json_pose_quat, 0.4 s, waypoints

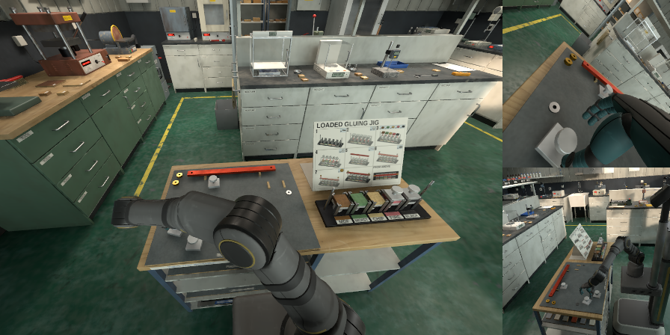R 404 382 80, -1 0 -100, 94 -34 0, 56, tips 13 5 105, 18 74 105, 4 73 106. Base. Camera 23 151 632, 74 -8 -67, -10 -99 0
{"arm": {"position": [0.404, 0.382, 0.080], "rotation": [0.000, -0.817, -0.576, 0.004], "gripper": 0.056, "thumb": [0.013, 0.005, 0.105], "index": [0.018, 0.074, 0.105], "middle": [0.004, 0.073, 0.106]}, "base": [0.000, 0.000, 0.000]}

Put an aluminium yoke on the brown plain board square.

{"arm": {"position": [0.404, 0.385, 0.021], "rotation": [0.000, -0.820, -0.573, 0.003]}}
